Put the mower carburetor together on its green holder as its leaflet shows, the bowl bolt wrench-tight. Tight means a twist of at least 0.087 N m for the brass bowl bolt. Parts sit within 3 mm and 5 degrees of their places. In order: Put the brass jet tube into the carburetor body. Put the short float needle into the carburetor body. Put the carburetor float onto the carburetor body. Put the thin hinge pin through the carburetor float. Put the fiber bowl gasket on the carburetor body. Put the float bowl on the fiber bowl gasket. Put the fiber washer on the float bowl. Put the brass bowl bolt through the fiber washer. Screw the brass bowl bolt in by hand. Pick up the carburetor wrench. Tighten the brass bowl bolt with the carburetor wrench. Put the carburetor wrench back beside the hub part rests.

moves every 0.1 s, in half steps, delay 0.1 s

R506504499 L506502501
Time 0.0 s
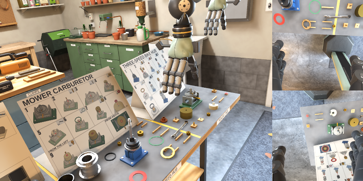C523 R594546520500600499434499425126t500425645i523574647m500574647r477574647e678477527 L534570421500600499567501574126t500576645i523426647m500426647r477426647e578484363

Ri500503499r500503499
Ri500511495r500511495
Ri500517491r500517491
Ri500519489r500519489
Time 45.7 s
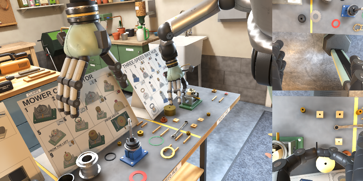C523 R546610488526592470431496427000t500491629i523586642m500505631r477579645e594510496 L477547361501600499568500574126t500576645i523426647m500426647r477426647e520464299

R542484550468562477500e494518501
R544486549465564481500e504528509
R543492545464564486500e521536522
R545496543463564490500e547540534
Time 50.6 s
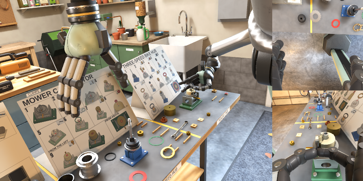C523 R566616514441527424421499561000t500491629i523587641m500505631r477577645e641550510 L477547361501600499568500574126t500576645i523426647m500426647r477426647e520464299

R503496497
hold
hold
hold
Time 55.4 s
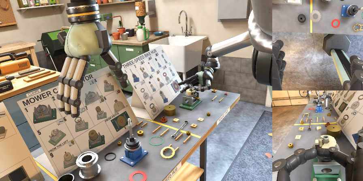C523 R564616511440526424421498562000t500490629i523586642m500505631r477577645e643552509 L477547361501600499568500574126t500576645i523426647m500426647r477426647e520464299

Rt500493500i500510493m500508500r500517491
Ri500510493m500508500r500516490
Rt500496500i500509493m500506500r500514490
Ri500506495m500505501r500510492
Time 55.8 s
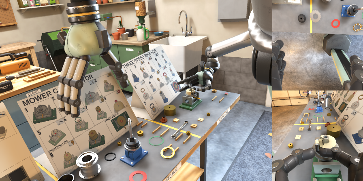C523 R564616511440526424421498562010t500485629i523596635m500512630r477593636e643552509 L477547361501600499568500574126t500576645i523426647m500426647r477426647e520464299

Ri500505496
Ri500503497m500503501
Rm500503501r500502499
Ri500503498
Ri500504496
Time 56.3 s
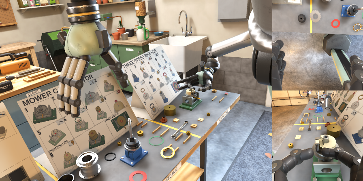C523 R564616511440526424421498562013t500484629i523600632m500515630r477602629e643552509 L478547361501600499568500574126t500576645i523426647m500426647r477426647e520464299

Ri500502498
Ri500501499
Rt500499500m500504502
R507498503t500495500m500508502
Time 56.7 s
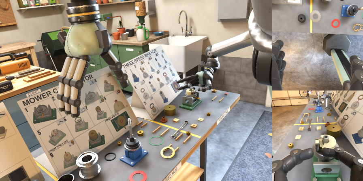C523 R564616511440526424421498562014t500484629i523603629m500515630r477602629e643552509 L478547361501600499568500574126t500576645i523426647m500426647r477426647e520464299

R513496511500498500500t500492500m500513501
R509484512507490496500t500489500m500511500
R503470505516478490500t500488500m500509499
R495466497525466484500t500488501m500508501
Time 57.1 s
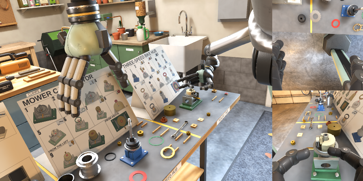C523 R566613513448532421416498555036t500474629i523603629m500528631r477602629e638545511 L478547361501600499567501574126t500576645i523426647m500426647r477426647e520464299

R492468494531460483500t500488506m500509506
R490470492539452483500t500487511m500508509
R489476488546446485500t500488514m500511513
R489484486549444491500t500491511m500509510
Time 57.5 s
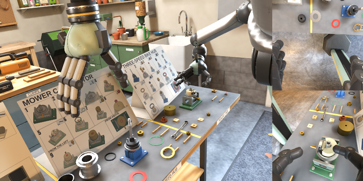C523 R564608512481559422402498522063t500459639i523603629m500540641r477602629e620524510 L477547361501600499567501574126t500576645i523426647m500426647r477426647e520464299

R490492484550442495500t500495506
R490496482551440498500m500501502e451444474
R490500482550440505500e476460483
R492506481548442511500e505468495
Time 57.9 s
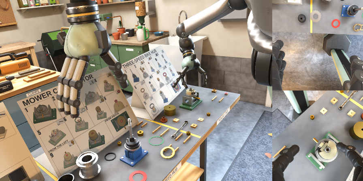C523 R563608509511585449403498477075t500453646i523603629m500545647r477602629e612511505 L477547361501600499568500574126t500576645i523426647m500426647r477426647e520464299

R494510481547444516500e521472501
R496514482543446519500e528484506
R497514486536452522500e535498510
R497516488530460522500e535502510
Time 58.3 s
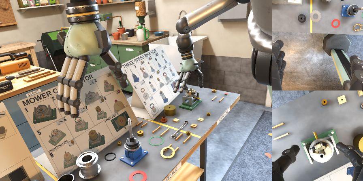C523 R561612506511598484420499440073t500454645i523603629m500545647r477602629e619507507 L477547361501600499568500574126t500576645i523426647m500426647r477426647e520464299

R498514492523466519500e534514513
R501512494516474515500e529518512
R503512497511482510500
R503506497506490507500
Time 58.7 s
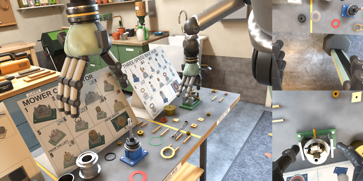C523 R560615505502600499434500425073t500454645i523603629m500545647r477602629e625509509 L477547361501600499568500574126t500576645i523426647m500426647r477426647e520464299

hold
hold
R502500500
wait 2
R502500501
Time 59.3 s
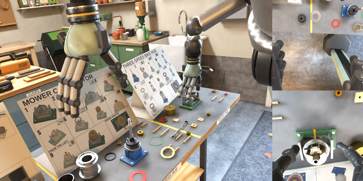C523 R560615505500600500435500424073t500454645i523603629m500545647r477602629e626509509 L477547361501600499568500574126t500576645i523426647m500426647r477426647e520464299

hold
R504500501
hold
hold
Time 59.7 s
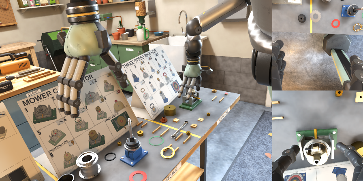C523 R561615506500600500435500424073t500454645i523603629m500545647r477602629e626509509 L477547361501600499568500574126t500576645i523426647m500426647r477426647e520464299

R501498498
R499500496
R497500495
R496500493
R496500493
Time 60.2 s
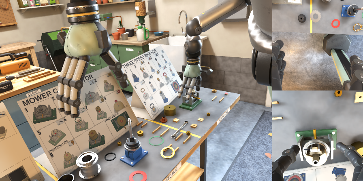C523 R560616505500600500435500424073t500454645i523603629m500545647r477602629e625510509 L477547361501600499568500574126t500576645i523426647m500426647r477426647e520464299

R496502493
R497500495
R499496494
R499494494
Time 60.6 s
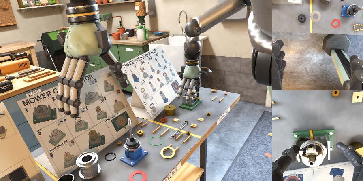C523 R559616504500600500435500424073t500454645i523603629m500545647r477602629e624510509 L477547361501600499568500574126t500576645i523426647m500426647r477426647e520464299

R498496492
R498496492
R501496494
R501496494
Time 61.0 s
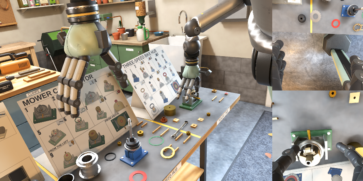C523 R558615502500600500435500424073t500454645i523603629m500545647r477602629e624510508 L477547361501600499568500574126t500576645i523426647m500426647r477426647e520464299

R499498494
R497498495
R499498496
hold
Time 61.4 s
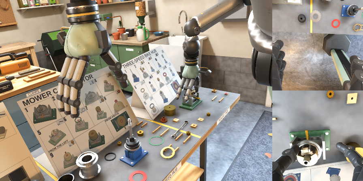C523 R557615501500600500435500424073t500454645i523603629m500545647r477602629e623509508 L477547361501600499568500574126t500576645i523426647m500426647r477426647e520464299

hold
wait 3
R501496498
hold
hold
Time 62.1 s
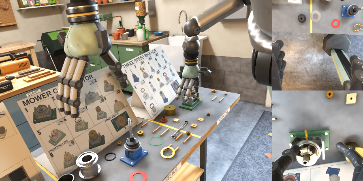C523 R557615501500600500435500424073t500454645i523603629m500545647r477602629e623509508 L477547361501600499568500574126t500576645i523426647m500426647r477426647e520464299

hold
hold
R505486503t500499500
R504474501500502500500t500502497m500496496
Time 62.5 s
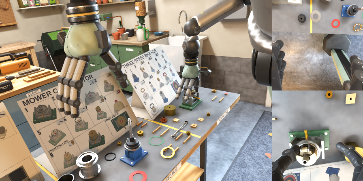C523 R558614501500600500435500424073t500454645i523603629m500545647r477602629e623509508 L477547361501600499568500574126t500576645i523426647m500426647r477426647e520464299

R495466487500510500500t500506493m500495495
R481466470500520500500t500505494m500495493
R456482442500528500500t500504493m500496493
R436504418500532500500t500504494m500496494e421504477
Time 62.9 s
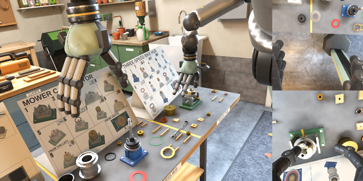C523 R553608495500600500425500434061t500459639i523603629m500538639r477602629e619507507 L478547361500600499568501574126t500576645i523426647m500426647r477426647e520464299

R427518406500534500500t500503495e406510468
R424522403500534502500t500502500m500498500
R426526402500534502500t500502503i500497503m500494499r500498502
R428526404500532502500t500499500i500500501m500500499r500500499
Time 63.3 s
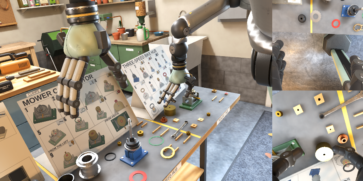C523 R536613474500600500411500455053t500463636i523602629m500534636r477602630e598511499 L477547361501600499567500574126t500576645i523426647m500426647r477426647e520464299

R428528404500532502500t500499501m500499499e406530440
R427530406500532502500t500499498i500501499m500503500
R429532408500532502500t500500498m500502500r500502498
R434532411500530502500t500500498r500502498
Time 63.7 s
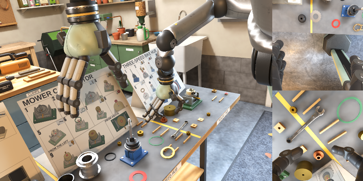C523 R519620453500600500402500479053t500463635i523601630m500534636r477599633e579519484 L477547360501600499568500574126t500576645i523426647m500426647r477426647e520464299

R443528423500528502500
R453524437501526504500
R468518458501522504500r500502498
R482512473499518502500r500505496e481512470
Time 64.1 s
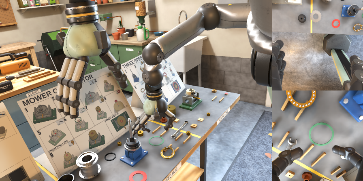C523 R508626438500600500400500499054t500463634i523601630m500535635r477597634e568527471 L477547360501600499568500574126t500576645i523426647m500426647r477426647e520464299

R495506487499510502500
hold
R502500500500500500500
Rr500502498
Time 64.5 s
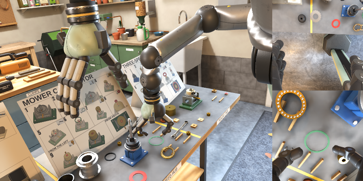C523 R507627437499600500400499503054t500463634i523601630m500535635r477601631e567527469 L477547361501600499568500574126t500576645i523426647m500426647r477426647e520463299

hold
R504500501
R506508501r500502498
R507516503r500503497
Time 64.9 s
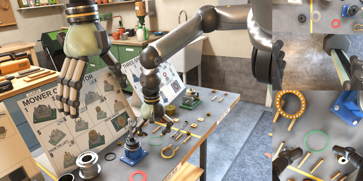C523 R507628437500600500400500503054t500463633i523601630m500535635r477600631e567527469 L477547360501600499567500574126t500576645i523426647m500426647r477426647e520463299

R505524503
R504526501
R504524501
R504520501
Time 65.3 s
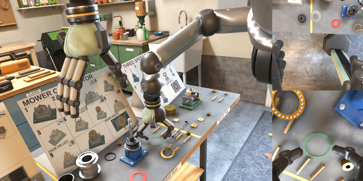C523 R507633437500600500400500503054t500463633i523601630m500535635r477601631e567531469 L477547361501600499568500574126t500576645i523426647m500426647r477426647e520463299

R504514499
R502510500
hold
hold
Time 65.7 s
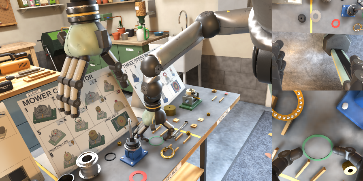C523 R507635437500600500400500503054t500463633i523601630m500535635r477601631e566532468 L478547360501600499568500574126t500576645i523426647m500426647r477426647e520463299

hold
Rt500504497m500497496r500502498
Rt500504499m500498500
R502508500500500502500i500499500m500495499r500500499
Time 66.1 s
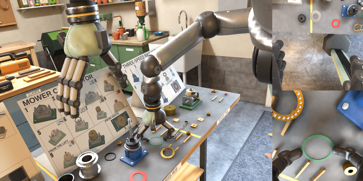C523 R507635437500600500400500503051t500464630i523601630m500533632r477600631e566533468 L477547361501600499568500574126t500576645i523426647m500426647r477426647e519463299

R502504500t500504500i500496503m500494499r500497502
Ri500494505r500495504
Ri500496503r500496503
Ri500497503r500497502
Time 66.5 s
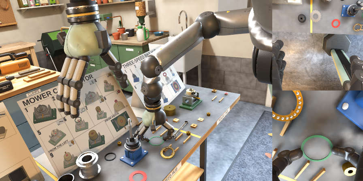C523 R507635437499600500400499503052t500463631i523595635m500533633r477595636e567532469 L477547360501600499568500574126t500576645i523426647m500426647r477426647e520463299

hold
hold
R506494501i500496503r500498501
R507480503i500495504
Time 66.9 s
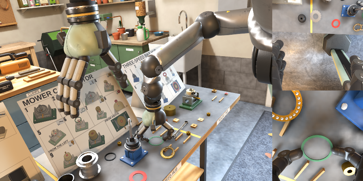C523 R507635437498600500400498503052t500464631i523594637m500533633r477592638e567532469 L477547360501600499568500574126t500576645i523426647m500426647r477426647e520463299

R513462511
R522448524500500498500i500499501
R538444547e530456542
R549446569500500498500e544440558
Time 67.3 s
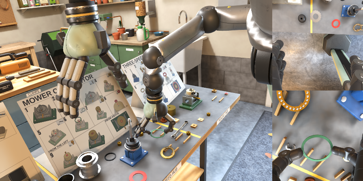C523 R511625443499600500400499503051t500464632i523590639m500533633r477587641e571525476 L477547360501600499567500574126t500576645i523426647m500426647r477426647e520463299

R558450583e553444560
R564454588499500496500e564452563
R568460591e572464563
R568462591500498498500e575472559
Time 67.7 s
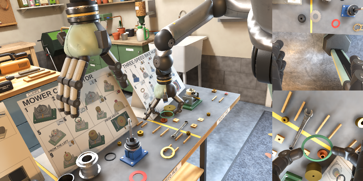C523 R525615462500600500400500503051t500464632i523591639m500533633r477587641e586514490 L477547361501600499568500574126t500576645i523426647m500426647r477426647e520463299

R569466595500498498500e575472550
R569470595
R569472595499500496500
R569476595
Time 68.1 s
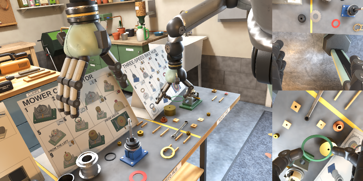C523 R540608483502600500400502502051t500464632i523591639m500533633r477587641e604509501 L477547361501600499567500574126t500576645i523426647m500426647r477426647e520463299

R567482593
R565488587501500498500e562488520
R556492575
R545500559500498498500
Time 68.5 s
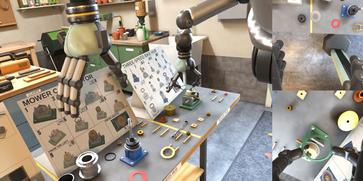C523 R553605502503600500400503502051t500464632i523591639m500533633r477587641e619506507 L477547361501600499568500574126t500576645i523426647m500426647r477426647e520463299

R532510542
R520514526
R511510512502500500500
hold
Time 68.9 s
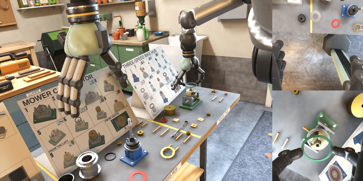C523 R558608509503600500400503501051t500464632i523591639m500533633r477587641e624508508 L477547361501600499568500574126t500576645i523426647m500426647r477426647e520463299

hold
hold
hold
R502500500
R502502500500500502500
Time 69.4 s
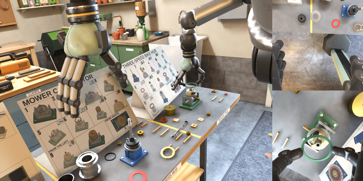C523 R558608509503600500400503501051t500464632i523591639m500533633r477587641e623508508 L477547361501600499568500574126t500576645i523426647m500426647r477426647e520463299

R502506500
R502506500500500502500
R501508498501500504500
R501508498
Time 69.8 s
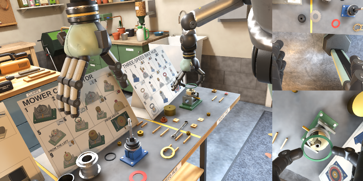C523 R558609509502600500400502501051t500464632i523591639m500533633r477587641e624509509 L477547361501600499568500574126t500576645i523426647m500426647r477426647e520463299

R502508500
R502508500
R501510498
R502510500
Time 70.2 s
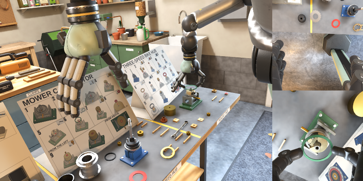C523 R557611509501600500400501501051t500464632i523591639m500533633r477587641e624511509 L477547361501600499568500574126t500576645i523426647m500426647r477426647e520463299

R502508500
R502508500
R502508500
R504508499
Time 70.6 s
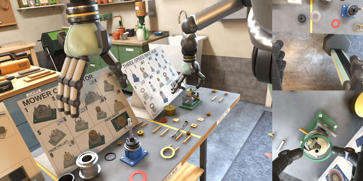C523 R557614509501600500400501501051t500464632i523591639m500533633r477587641e624512509 L477547361501600499568500574126t500576645i523426647m500426647r477426647e520463299

R501508498
R501510498
R502508500
R502508500
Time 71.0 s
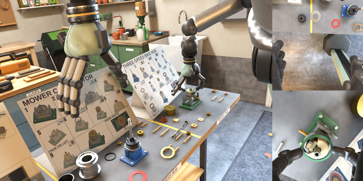C523 R557616509501600500400501501051t500464632i523591639m500533633r477587641e623513509 L477547361501600499568500574126t500576645i523426647m500426647r477426647e520463299

R502508500
R504508499
R504510499e491500498
R502510500
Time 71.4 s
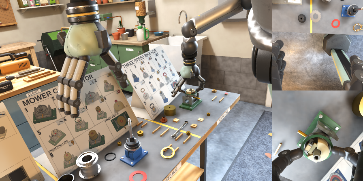C523 R558618509501600500400501501051t500464632i523591639m500533633r477587641e623514509 L477547361501600499568500574126t500576645i523426647m500426647r477426647e520463299

R502506500
hold
hold
Rt500504499m500496500r500504498
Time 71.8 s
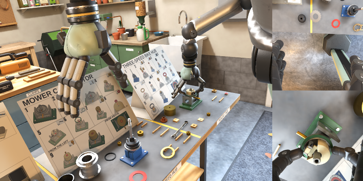C523 R557619509501600500400501501051t500464632i523591639m500533633r477587641e623514509 L477547361501600499568500574126t500576645i523426647m500426647r477426647e520463299

Rt500501500m500499500r500501499
Rt500500501m500500501r500500499
Rt500499501m500501501r500498501
Rm500502502r500501500
